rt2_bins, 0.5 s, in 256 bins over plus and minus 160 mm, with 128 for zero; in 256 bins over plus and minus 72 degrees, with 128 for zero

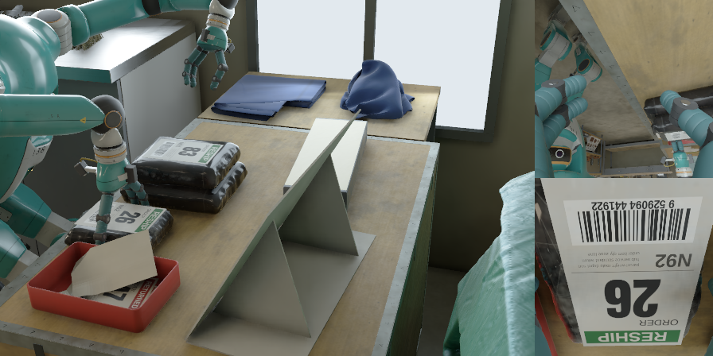R 422 -374 32, 1 -1 -100, 22 98 0, 126, tips 0 -88 138, 12 86 139, -12 87 139. L 513 178 140, -26 -44 -86, 80 -60 7, 69, tips 0 44 145, 12 -42 147, -12 -43 146. Base. Camera 794 -1515 713, -6 89 -45, 100 5 -3

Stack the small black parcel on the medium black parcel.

0 128 128 121 128 128 128 0 128 133 131 128 125 131 128 124 130 128 128 128 128 128 128 114 128 128 128 128 128 128 128 128 128 128 128 128
